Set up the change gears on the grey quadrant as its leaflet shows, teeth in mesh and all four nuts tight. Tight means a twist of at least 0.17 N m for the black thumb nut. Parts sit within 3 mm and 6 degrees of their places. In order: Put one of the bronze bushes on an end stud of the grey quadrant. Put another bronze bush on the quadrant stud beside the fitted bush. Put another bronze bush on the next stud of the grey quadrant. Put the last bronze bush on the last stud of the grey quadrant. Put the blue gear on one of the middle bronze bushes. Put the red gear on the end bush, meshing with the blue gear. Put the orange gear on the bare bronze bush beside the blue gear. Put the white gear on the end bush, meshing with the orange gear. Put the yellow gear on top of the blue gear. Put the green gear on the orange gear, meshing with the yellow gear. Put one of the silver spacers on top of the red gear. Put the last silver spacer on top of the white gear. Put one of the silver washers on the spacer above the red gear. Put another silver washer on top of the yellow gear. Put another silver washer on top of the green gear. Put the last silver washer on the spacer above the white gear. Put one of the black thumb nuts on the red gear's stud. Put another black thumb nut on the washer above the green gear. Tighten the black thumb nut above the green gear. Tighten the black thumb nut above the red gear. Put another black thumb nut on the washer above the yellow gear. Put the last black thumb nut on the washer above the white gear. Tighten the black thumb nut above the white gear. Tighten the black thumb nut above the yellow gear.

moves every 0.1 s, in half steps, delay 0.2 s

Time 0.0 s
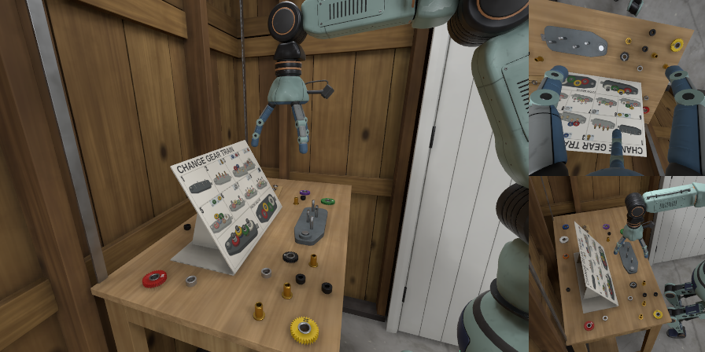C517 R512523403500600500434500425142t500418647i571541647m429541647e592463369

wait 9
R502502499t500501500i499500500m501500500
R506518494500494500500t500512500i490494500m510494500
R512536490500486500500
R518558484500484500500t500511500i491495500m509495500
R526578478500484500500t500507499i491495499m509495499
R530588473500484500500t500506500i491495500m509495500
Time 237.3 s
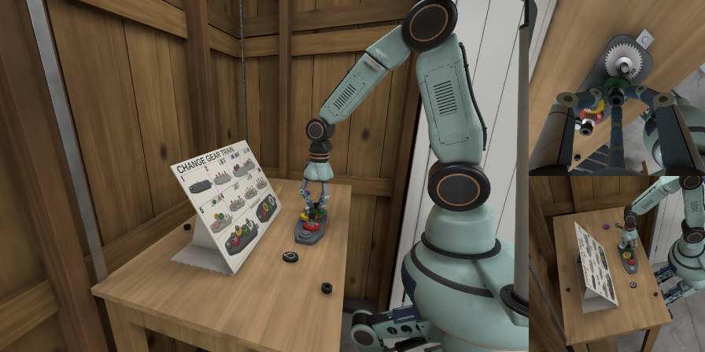C517 R542584448500600500600500498029t500478647i519511647m480511647e592460411

R500500500500388500500
R500500500500388500500
R500500500500388500500
R500500500500390500500
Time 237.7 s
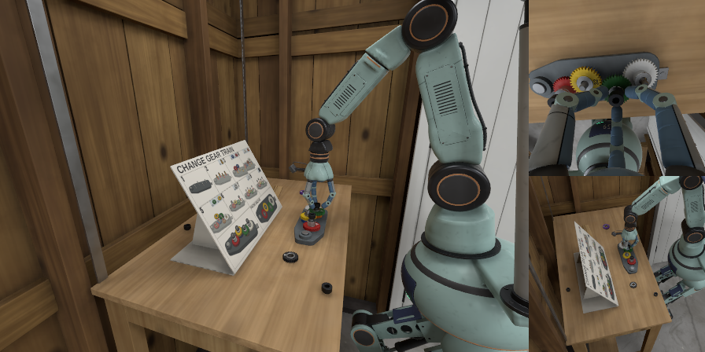C517 R542584448500600500568500573029t500478647i519511647m481511647e592460411

R500500500500390500500
R500500500500388500500
R500500500500388500500
R500500500500388500500
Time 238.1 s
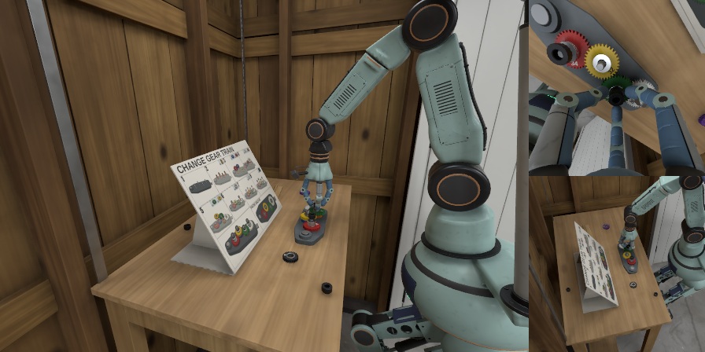C517 R542584448500600500492500600029t500478647i519511647m481511647e592460411

R500500500500388500500
R500500500500388500500
R500500500500390500500
R500500500500390500500
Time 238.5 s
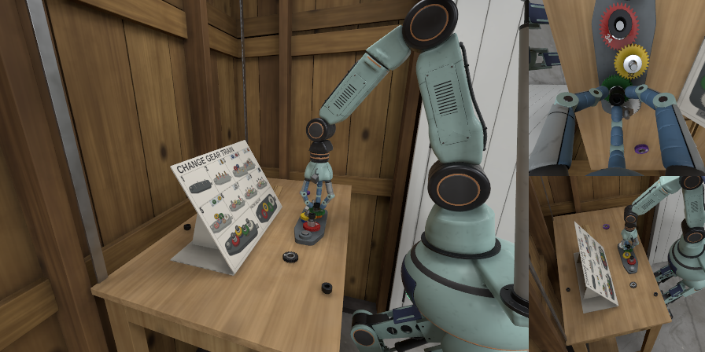C517 R542584448500600500421500561029t500478647i519511647m481511647e592460411

R500500500502388499500
R500500500502388499500
R500500500500388500500
R500500500500390500500
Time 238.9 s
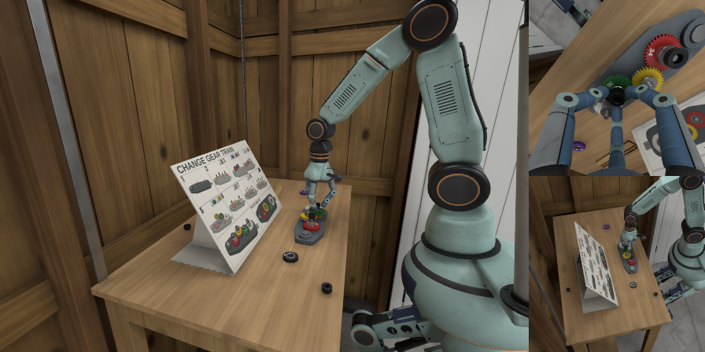C517 R542584448500600501402500482029t500478647i519511647m481511647e592460411

R500500500500388500500
R500498500502388499500
R500498500502388499500
R500500500500388500500
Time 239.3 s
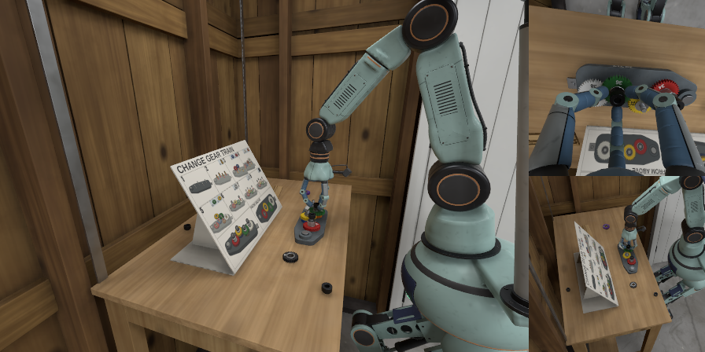C517 R542583448500600500447500415029t500478647i519511647m481511647e593460411

R500500500500388500500
R500500500500390500500
R500500500500392500500
R500500500500424500500
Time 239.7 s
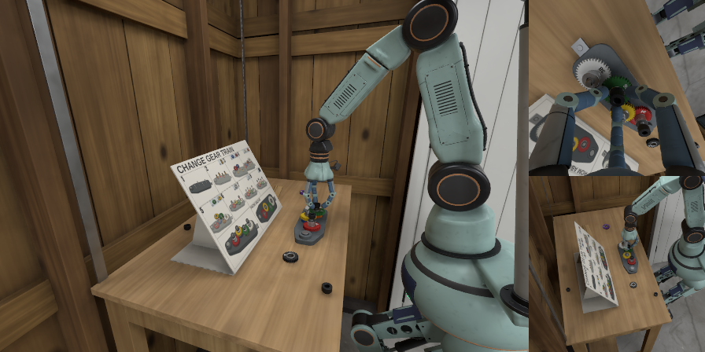C517 R542583448500600500527500404029t500478647i519511647m481511647e592460411

hold
R500500500500494500500
hold
hold
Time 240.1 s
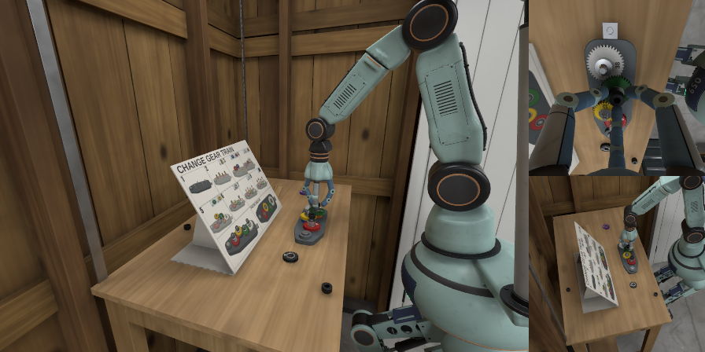C517 R542583448500600500565500424029t500478647i519511647m481511647e592460411

Rt500504500i496498500m504498500
Rt500505500i495497500m505497500
Rt500505500m505497500
Rt500505500i495497500m505497500
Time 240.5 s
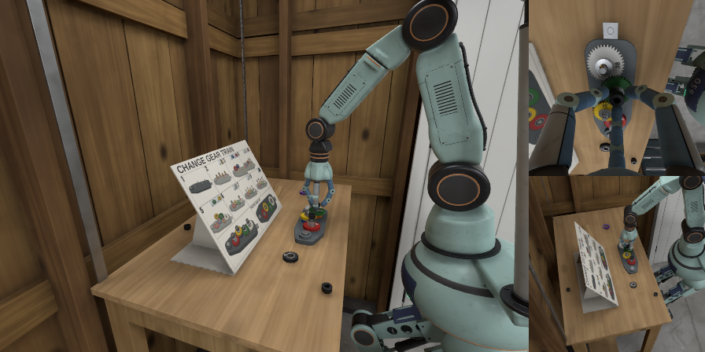C517 R542583448500600500565500424023t500480647i517510647m483510647e592460411

R500500500500504500500t500503500i495497500m501499499
R500500500500538500500t500504498i495497497m506496497
R500500500500580500500t500507496i490494494m511493494
R500502500500604500500t500508495i489494493m512492493
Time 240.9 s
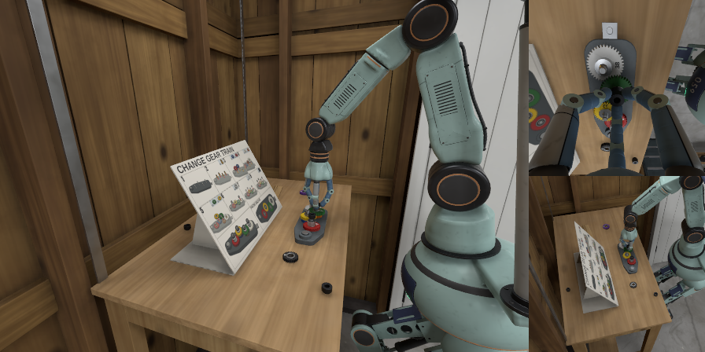C517 R542583448500600500556500417019t500483647i515508648m484509647e592460411

R500500500500610500500t500509496i487494493m513492493
R500500500500610500500t500510495i486494492m514491492
R501500502500614500500
R501500502500614500500
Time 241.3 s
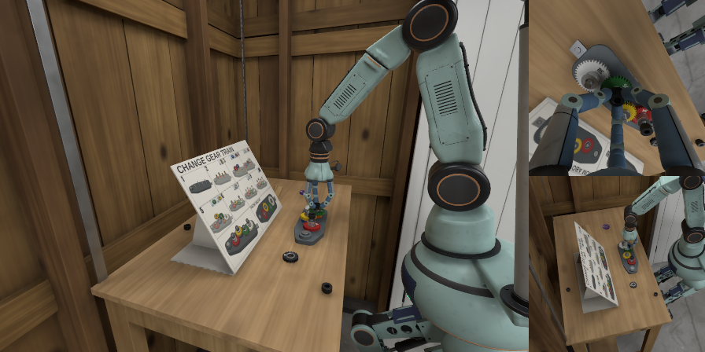C517 R542584448500600500480500402017t500483646i515508647m486509647e592460411

R500500500500610500500i486493492
R500498500500610500500
R498498501500612500500
R499500503500612500500
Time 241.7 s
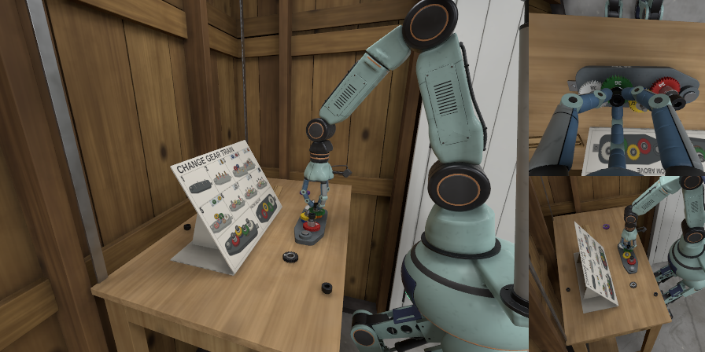C517 R542584448500600500414500449017t500484646i515508646m486509647e593460411

R501500502498612501500
R500498500498612501500
R500498500500612500500i484494492m512490493
R501500502500612500500
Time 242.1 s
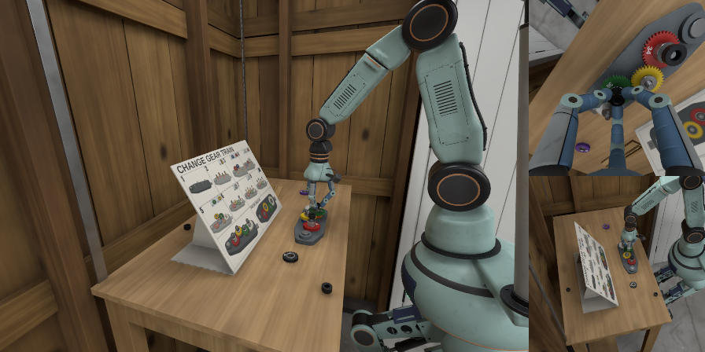C517 R542584448500600500402500520017t500484646i515507646m486509646e592460411

R501500502500610500500
R501498502500612500500
R500498500500612500500
R500500500500612500500
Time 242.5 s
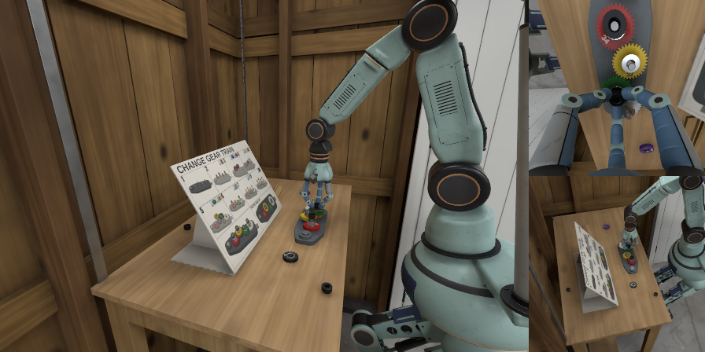C517 R542584448500600500458500591017t500483646i515508646m486508646e592460411

R501500502500612500500
R501498502500612500500
R501500502500612500500
R500500500501612502500
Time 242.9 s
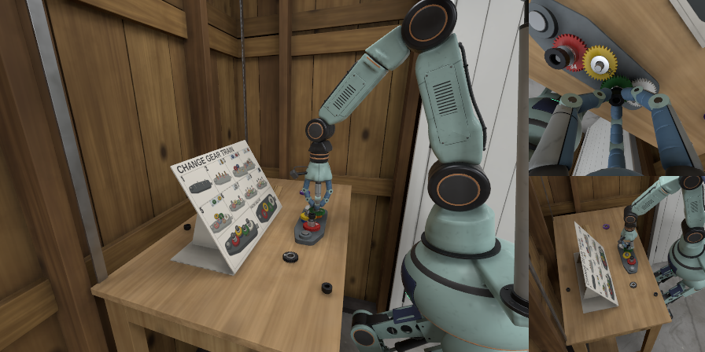C517 R542584448500600500539500592017t500483646i514507646m486508647e592460411

R500498500501612502500
R500498500500610500500
R500500500500610500500
R500500500500612500500
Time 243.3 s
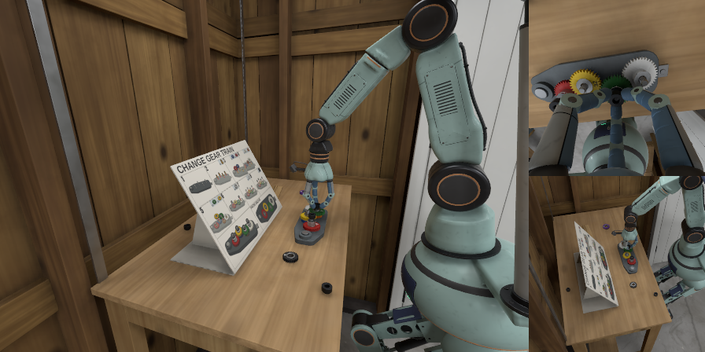C517 R542584448500600500594500533017t500483646i514508646m485508647e592460411

R500498500500608500500
R500500500500574500500
R500500500500532500500i487494493m514492492
Rt500509496i488495494m513493493
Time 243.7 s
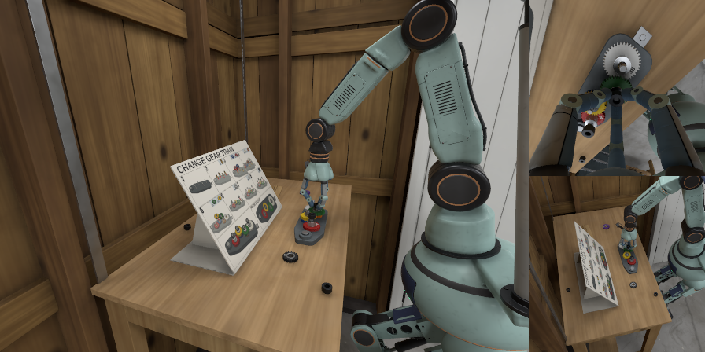C517 R542584448500600500593500463017t500483646i514508646m485508647e592460411

Rt500507497i491496496m510494495
Rt500506498i492496497m509495496
Rt500503499i496498498m504498498
Rt500499500i500500499m499500500
Rt500497500i502501500m498501500
Rt500496500i503502500m497502500
Ri503502500
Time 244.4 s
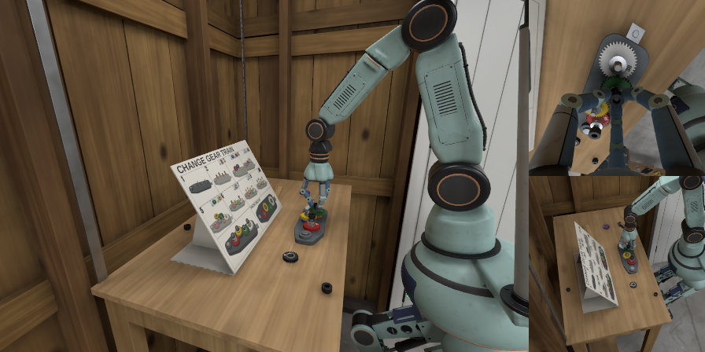C517 R542584448500600500591500460020t500482647i515508647m484509647e592460411

Rt500499500m498501500
Rt500499500i502501500m498501500
R500500500500496500500
R500500500500462500500i501501500
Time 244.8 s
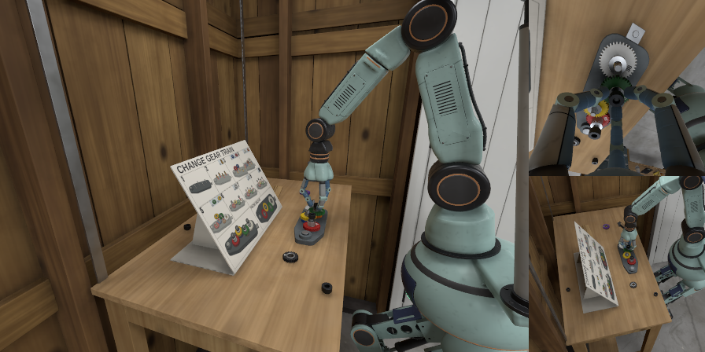C517 R542584448500600500591500460027t500479647i518510647m481510647e592460411

R500500500500420500500
R500500500500396500500
R500500500500388500500
R500500500500388500500
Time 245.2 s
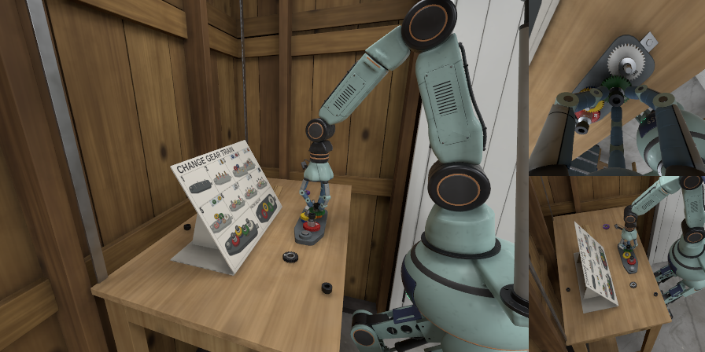C517 R542584448500600500600500508028t500478647i519511647m480511647e592460411

R500500500500388500500
R500500500500390500500
R500500500500388500500
R500500500500390500500
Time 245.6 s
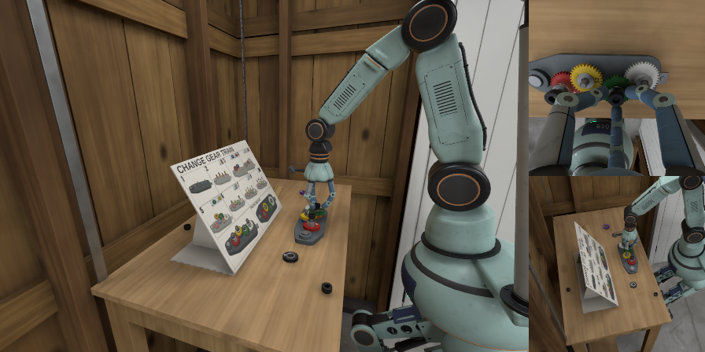C517 R542584448500600500560499580029t500478647i519511647m480511647e592460411

R500500500500388500500
R500500500500388500500
R500500500500390500500
R500500500500388500500
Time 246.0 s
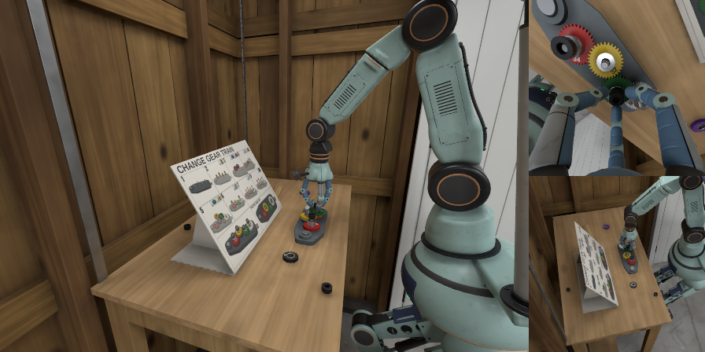C517 R542584448500600501482499598029t500478647i519511647m480511647e592460411

R500500500500388500500
R500500500500388500500
R500500500500388500500
R500500500502388499500
